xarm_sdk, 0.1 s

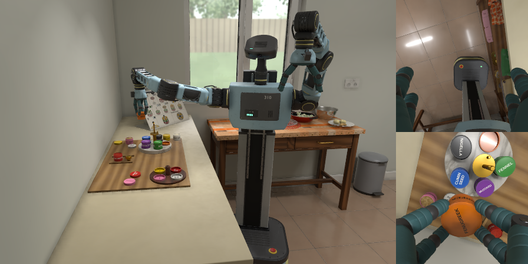R 39 -671 228, 0 0 -100, 78 63 0, 27, tips 20 -22 129, 19 22 131, -19 22 130, -19 -24 130. L 499 114 454, 0 0 -100, 0 -100 0, 112, tips 19 66 131, 19 -66 131, -19 -66 131, -19 66 131. Base. Camera 1563 -76 605, -94 -16 -30, -17 99 0
right.set_servo_cartesian([38.9, -670.7, 228.5, 179.9, 0.2, 128.7])
right.set_gripper_position(209)
right.move_thumb(19.8, -21.7, 129.5)
right.move_index(18.6, 22.0, 130.5)
right.move_middle(-18.6, 22.5, 130.4)
right.move_ring(-18.6, -23.7, 130.5)
left.set_servo_cartesian([499.2, 114.1, 453.8, -179.9, 0.1, 0.0])
left.set_gripper_position(850)
left.move_thumb(18.6, 66.1, 131.0)
left.move_index(18.6, -66.1, 131.0)
left.move_middle(-18.6, -66.1, 131.0)
left.move_ring(-18.6, 66.1, 131.0)
base.move(0.0, 0.0, 0.0)

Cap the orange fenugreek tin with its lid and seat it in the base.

right.set_servo_cartesian([38.2, -670.1, 229.0, 179.9, 0.2, 128.7])
right.set_gripper_position(95)
right.move_thumb(18.0, 14.9, 107.8)
right.move_index(18.6, -28.9, 89.5)
right.move_middle(-18.6, -28.8, 89.3)
right.move_ring(-18.6, 28.0, 89.6)
left.set_servo_cartesian([498.5, 114.8, 454.0, -179.8, 0.1, 0.0])
base.move(-0.7, 7.3, 0.0)
